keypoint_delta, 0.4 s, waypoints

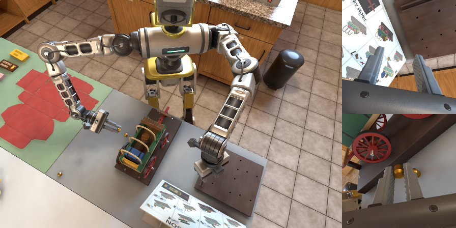R -255 902 397, 89 37 -27, -44 54 -71, 16. L 161 717 134, 13 97 -22, 86 0 51, 46. Base. Camera 953, 2 88 48, 100 -2 0

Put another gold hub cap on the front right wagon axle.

R571533541496423454507417466 L500500500 B500500500
